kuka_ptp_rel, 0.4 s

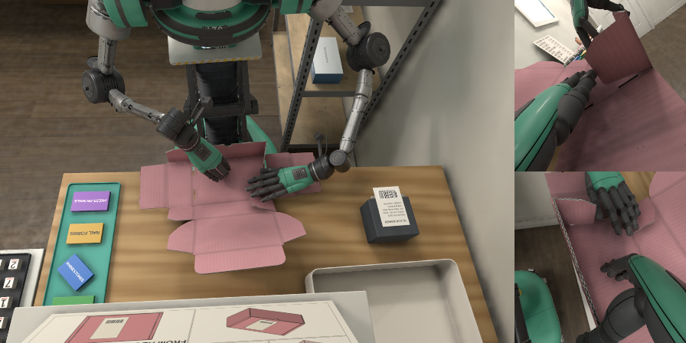R joints 19 27 -33 121 44 -91 12, 343 -46 817, -38 2 -93, 70 66 -27, 96, tips 16 -9 123, 21 106 124, 4 107 125, -12 107 121, -28 105 102. L joints 37 51 -55 86 123 -53 -91, 441 136 753, 5 -39 -92, -7 92 -40, 28, tips 50 -106 74, 27 -143 97, 4 -153 102, -18 -145 98, -40 -123 85. Torso joints 252. Base. Camera 816 -26 1696, -42 11 -90, 15 99 5

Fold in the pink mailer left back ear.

R: PTP_REL {A1 0.01, A2 0.03, A3 0.08, A4 0.06, A5 0.08, A6 -0.04, A7 -0.01}
R: SET_ring({ring_x -0.7, ring_y 0.5, ring_z 1.1})
L: PTP_REL {A1 2.77, A2 1.99, A3 -0.33, A4 -4.92, A5 1.86, A6 -7.22, A7 -3.98}
L: GRIP(29.5)
L: SET_thumb({thumb_x 3.0, thumb_y 0.5, thumb_z -0.5})
